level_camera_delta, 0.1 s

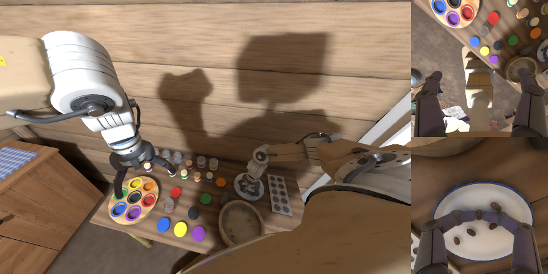R 230 743 364, 0 100 0, -75 0 66, 7, tips 0 -12 129, 0 11 130. L -165 355 205, 0 100 0, 85 0 53, 126, tips 0 75 146, 0 -74 147. Base. Head -32 42. Camera 746, 0 67 74, 100 0 0

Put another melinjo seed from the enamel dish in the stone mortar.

R500499500500500500493t500505498i500493497 L500500500500500500500 B500500500
